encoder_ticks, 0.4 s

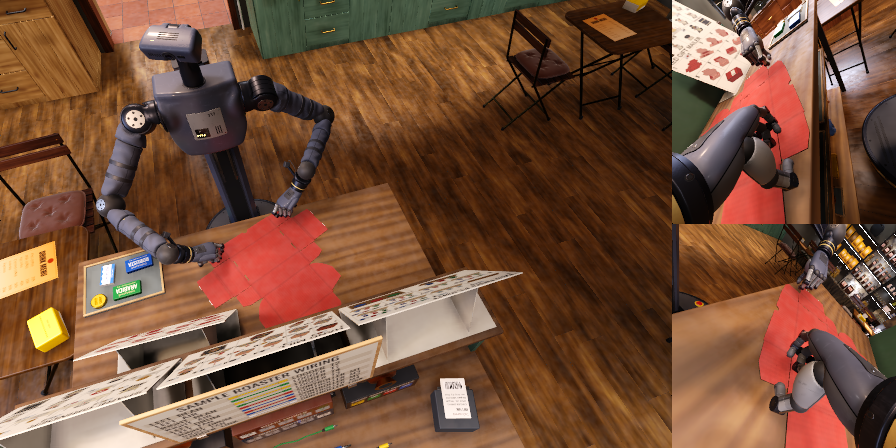R joints 41 38 -55 85 96 -73 -77, 465 -124 19, -3 11 -99, -27 95 12, 28, tips 16 17 107, 16 76 107, 6 44 75, -10 40 66, -21 39 59. L joints -16 50 -12 124 68 -53 -40, 340 197 19, 6 -11 -99, -44 89 -12, 28, tips 16 -17 107, 16 -76 107, 6 -44 75, -10 -40 66, -21 -39 59. Torso joints 728. Base. Camera 1353 107 1382, -54 17 -82, 31 95 -1
2513,2476,1419,3019,3136,1216,1172,28,16,17,107,16,76,107,6,44,75,-10,40,66,-21,39,59,1863,2616,1914,3463,2819,1443,1596,28,16,-17,107,16,-76,107,6,-44,75,-10,-40,66,-21,-39,59,728,0,0,2048

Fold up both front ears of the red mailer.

2519,2469,1422,2992,3148,1199,1145,28,16,17,106,16,77,107,6,44,75,-10,41,66,-21,39,60,1863,2615,1914,3462,2819,1442,1596,28,16,-17,107,16,-77,107,6,-44,75,-10,-41,66,-20,-39,59,728,0,0,2048
